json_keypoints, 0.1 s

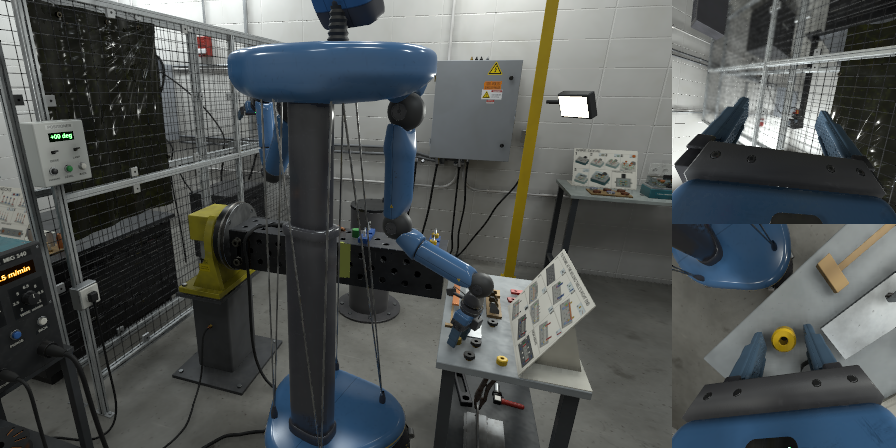R 82 -445 16, 6 23 -97, 96 -28 -1, 54. L 346 677 670, 46 78 -42, -86 50 0, 94. Base. Camera -1107 -709 791, 81 50 -31, 53 -85 1
{"right": {"points": [74.5, -473.1, 132.8, 46.7, -434.7, 16.6, 117.3, -455.1, 16.2]}, "left": {"points": [290.6, 582.7, 720.3, 296.4, 705.3, 669.5, 394.8, 647.8, 669.8]}, "base": [0.0, 0.0, 0.000]}

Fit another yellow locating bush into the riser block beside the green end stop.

{"right": {"points": [74.5, -472.9, 132.9, 65.9, -440.1, 16.6, 98.1, -449.4, 16.4]}, "left": {"points": [290.7, 582.5, 720.3, 296.5, 705.1, 669.5, 394.9, 647.6, 669.8]}, "base": [0.0, -0.1, -0.001]}
